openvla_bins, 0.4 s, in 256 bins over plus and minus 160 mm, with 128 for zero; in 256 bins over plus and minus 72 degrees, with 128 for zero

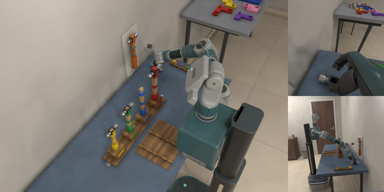R 89 -238 1870, -35 34 87, 65 -59 49, 40, tips 15 19 124, 24 74 126, 7 74 125, -10 40 66, -22 39 59. Base. Camera 1304, -4 -67 -74

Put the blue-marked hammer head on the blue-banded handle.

128 138 137 128 128 128 107 128 128 128 128 128 128 128 128 128 128 128 128 128 128 128 128 128 128
